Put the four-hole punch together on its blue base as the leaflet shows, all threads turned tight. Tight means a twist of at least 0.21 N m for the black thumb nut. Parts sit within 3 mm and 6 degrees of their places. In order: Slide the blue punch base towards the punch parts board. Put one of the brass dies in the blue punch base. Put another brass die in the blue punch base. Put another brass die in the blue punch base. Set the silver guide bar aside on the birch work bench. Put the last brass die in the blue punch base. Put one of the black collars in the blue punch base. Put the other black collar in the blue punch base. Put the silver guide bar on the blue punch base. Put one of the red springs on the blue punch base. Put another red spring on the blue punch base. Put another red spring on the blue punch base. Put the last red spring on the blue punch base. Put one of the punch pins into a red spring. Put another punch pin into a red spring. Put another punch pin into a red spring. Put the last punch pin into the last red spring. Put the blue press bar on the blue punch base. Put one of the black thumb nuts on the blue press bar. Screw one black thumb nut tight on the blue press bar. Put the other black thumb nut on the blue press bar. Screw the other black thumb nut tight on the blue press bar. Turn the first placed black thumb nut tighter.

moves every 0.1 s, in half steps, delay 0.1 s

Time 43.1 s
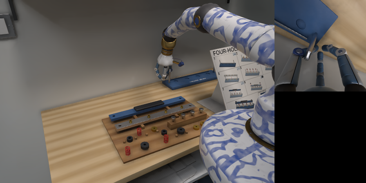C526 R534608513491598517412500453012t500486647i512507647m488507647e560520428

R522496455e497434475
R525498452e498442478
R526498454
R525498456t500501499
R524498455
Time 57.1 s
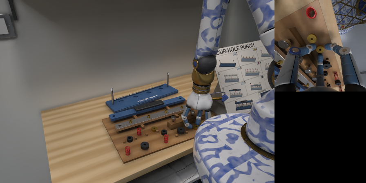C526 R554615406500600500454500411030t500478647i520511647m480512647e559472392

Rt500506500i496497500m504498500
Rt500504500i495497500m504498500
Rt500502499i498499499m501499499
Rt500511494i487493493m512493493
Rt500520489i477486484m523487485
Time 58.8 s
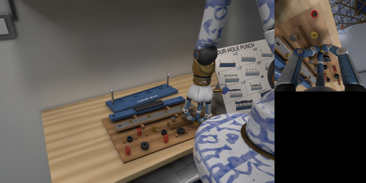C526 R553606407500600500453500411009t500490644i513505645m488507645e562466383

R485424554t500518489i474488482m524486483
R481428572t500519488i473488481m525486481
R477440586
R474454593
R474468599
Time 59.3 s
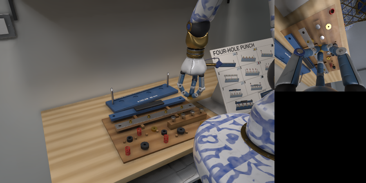C526 R549586423500600500454500411009t500491644i513504645m488507645e566461374

R473478603500502500500t500516490i476490483m523487483
R471488602t500517489i474489482m524486482
R471494602t500518488i473488480m525485480e470544559
R473502603
R471510602
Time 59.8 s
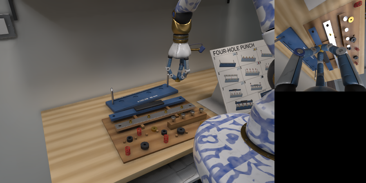C526 R541581450500600499453499412009t500491644i513504645m488507645e560470388

R473518603
R473526603
R474538599
R475546591
R478558579504502501500
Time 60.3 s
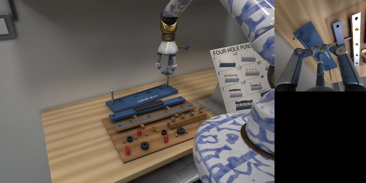C526 R533586478501600499453499412009t500491644i513504645m488508645e554490408

R482568564
R488568541
R496564520
R500552506
R499540502
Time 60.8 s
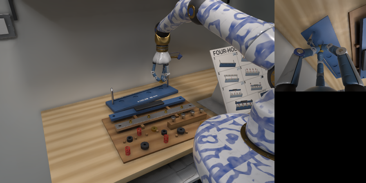C526 R529601492500600499452500412009t500491644i513504645m488508645e552513419

R498522499t500516490i476490483m523486483
Rt500512493i481493488m518489488
hold
hold
R500508500
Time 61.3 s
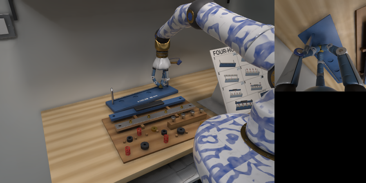C526 R529608492500600500452500412009t500491644i513504645m488508645e552516420

R501514498
R501514498
R501512498
R502510501
R502508501
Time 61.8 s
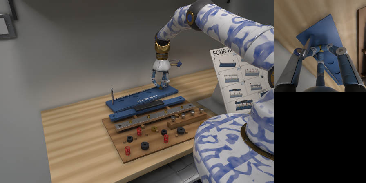C526 R529611492500600500452500412009t500490644i513504645m488508645e552517420

R500504500
hold
Rt500513492i479492487m519488487
R500502500t500514492i478491486m520488486
Rt500515491i477490485m521487485
Rt500508494i484494490m515491490
Rt500496500i497502498m502498498
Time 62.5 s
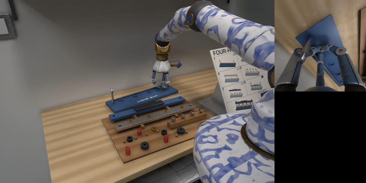C526 R529612492500600501452501412009t500490644i513504645m488508645e552518421

Rt500487502i507507501m493504501
Rt500485503i508509502m491505502
Rt500486502i509508502m491506502
Rt500495501i504503501m495503501
Rt500500501m499501500
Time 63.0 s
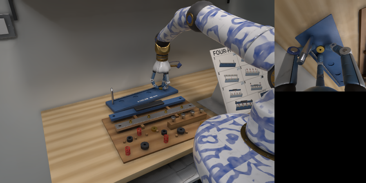C526 R529613492500600500452500412033t500475647i520512646m480512647e552518421

Rt500502500
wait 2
R500486500
R500470500
R501452498
R501440498t500499500i501500500m499500500
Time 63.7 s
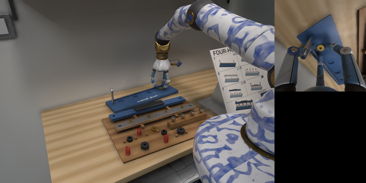C526 R529611492500600501452501412032t500476647i521512646m479512647e552516420

R501428496e496462488
R503418493498502499500
R509412478
R517412462
R523426440
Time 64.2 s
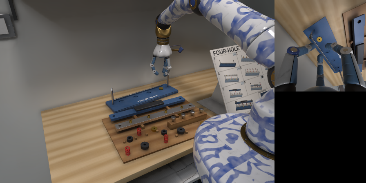C526 R530590490500600500451500413034t500475647i522512646m478512647e552503415

R528442427498502499500
R533458416
R536472409498502499500
R536488407498502499500
R539498406e517444434
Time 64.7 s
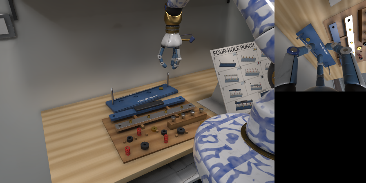C526 R537576473500600501450501413034t500475647i522512646m478512647e558478399

R539506406498502499500
R536512407
R538520408496502499500
R538528409
R537534411498502499500
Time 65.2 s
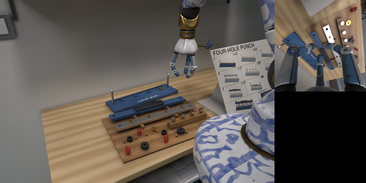C526 R549578445499600501448500414034t500475647i522512646m478512647e564465382

R536538413
R535546417499502497500
R531552422
R527556431498502499500
R525560441
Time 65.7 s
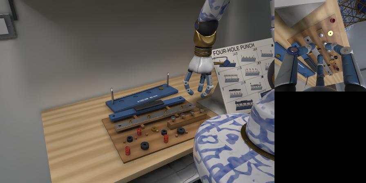C526 R558589422500600501447501415034t500475647i522512646m478512647e568461375

R519560458
R510554474
R506546485500502500500
R502534494
R501518498
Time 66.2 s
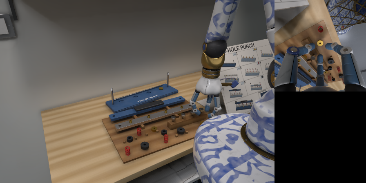C526 R562604411500600500446500416034t500475647i522512646m478512647e567465384

hold
hold
hold
R497512501
R496524500
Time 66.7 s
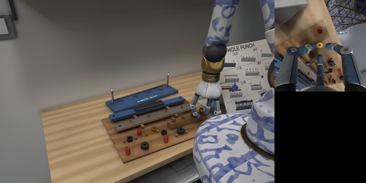C526 R562607411500600500446500416034t500475647i522512646m478512647e567467386

R497528501
R500528500
R500524500
R500516500
R500508500
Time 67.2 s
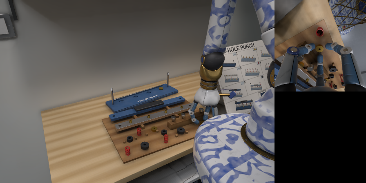C526 R562614411500600500446500416034t500475647i522512646m478512647e565472393

hold
hold
Rt500503500i498499500m503499500
Rt500505500i496498500m504498500
Rt500505500m504498500
Rt500505500i496498500m504497500
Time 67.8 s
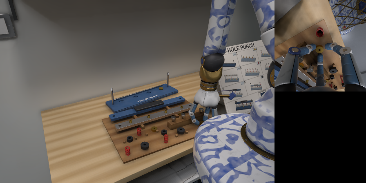C526 R562615411500600500446500416028t500479647i520511646m481511647e565473394

Rt500505500i496498500m504497500
Rt500505500i496498500m504497500
Rt500500499i496498500m501500500
Rt500499499i498499500m500500499
Rt500511495i490494494m513493493
Rt500519491i480488487m523487486
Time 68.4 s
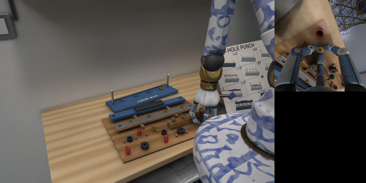C526 R562615411500600500446500416021t500482647i515509647m483510647e565473394

Rt500519491i480488486
Rt500517492i482489489m519487488
Rt500512494i485491491m516489490
Rt500513494i484490490m517489489
Rt500514493i483489489m518488488
R500502500t500515492i482489488m519488487
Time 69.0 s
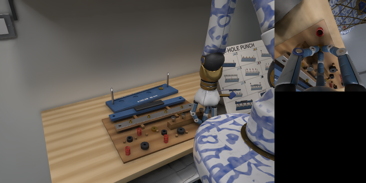C526 R562614411500600500446500416009t500488645i511507644m489508645e565472394

R500492500t500515491i481488487m520487486
R500478500t500516491i480488486m521486485
R499458502t500514492i483489488m519488487
R495444507500498500500t500513493i484490489m517489488e498464445
R486432518t500515492i483489488m519488487
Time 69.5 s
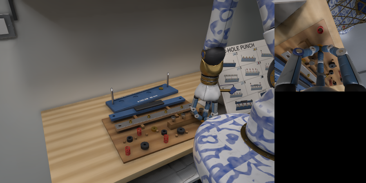C526 R562608412500600500446500416009t500488645i511507645m489508645e566469389

R477428532t500517490i480488485m521486484
R466432549498498499500t500519488i477487483m524485482
R453440565t500520487i476486481m525485480
R444456577500498500500
R441474584500498500500
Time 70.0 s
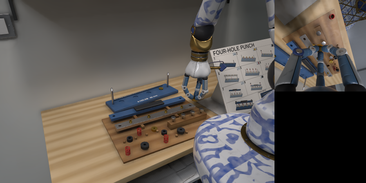C526 R554591422500600500447500415009t500488645i511506645m489507645e565462377

R439488586500498500500
R439498586
R439506586502496501500e461544551
R439512586e460550553
R439518586e462558554
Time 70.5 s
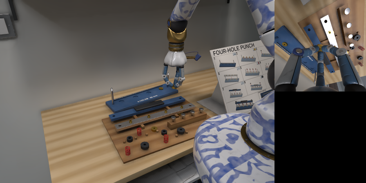C526 R536588447501600499450500414009t500488645i511507645m489507645e556471388

R441524584501498503500e465564557
R442530583
R445534581
R448540578504498501500
R453542570
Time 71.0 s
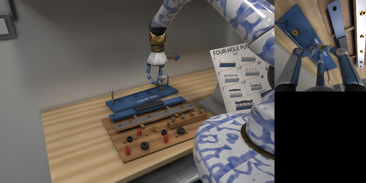C526 R520596470501600499451499413009t500488645i511507645m489507645e546490404

R461542556
R471542542501498503500
R483540526
R493536512
R499520504t500518489i479487484m522486483
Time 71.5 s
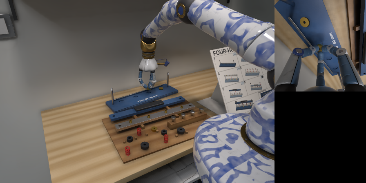C526 R512607481500600499452499412009t500488645i510507645m489507645e542511414

Rt500514492i484490489m517489488
hold
hold
hold
R501508498
R501514496
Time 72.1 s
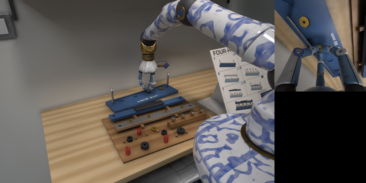C526 R511608482500600500452500412009t500488645i510507645m489507645e542512414

R501514496
R501512498
R500510500
R500508500
R500504500
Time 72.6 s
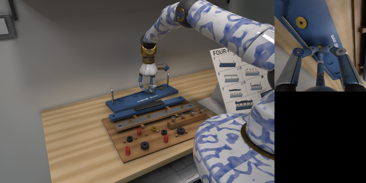C526 R512612481500600500452500412009t500488645i510507645m489507645e542514415

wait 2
Rt500512494i486491491m515490490
Rt500503497i495497496m506496495
Rt500492501i506503501m494502501
Rt500489501i510505502m490505501
Rt500488502i512506503m489506502
Rt500489502i507504502m493504502
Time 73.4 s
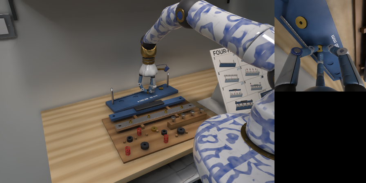C526 R512612481500600500452500412018t500483645i514508645m486508645e542514415

Rt500497501
Rt500501500
hold
hold
R501486498m501500500
R500474494500502500500
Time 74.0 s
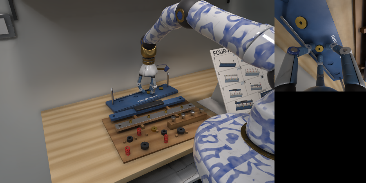C526 R512612481500600500452500412033t500476647i521512647m479512647e542514415

R501470477500504500500
R500474455500508500500
R498478433501510498500e487432456
R500482418501512498500e485430449
R501484410498514499500e489432446
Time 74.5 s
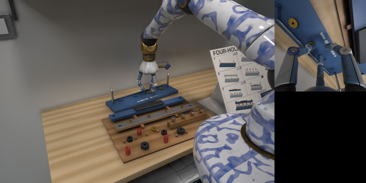C526 R512606472500600501447500415032t500476647i521512647m479512647e541501408

R500486406498516499500
R500488401498516499500
R499490399498516499500
R501492399498516499500
R500494401498514499500
